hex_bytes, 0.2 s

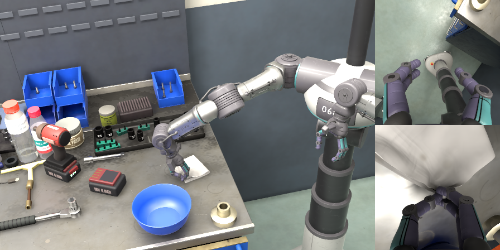R -79 973 1060, 28 96 -5, 94 -29 -17, 0, tips 0 1 92, 8 4 95, -8 0 94. L 313 753 891, -23 97 -12, -59 -5 80, 45, tips 0 29 96, 8 -27 97, -8 -28 97. Camera 985, -4 58 81, 100 7 0

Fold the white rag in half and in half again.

8058047EF800800800FFF80080E801800800800800800800800800800800800800746800800800800800800800800800
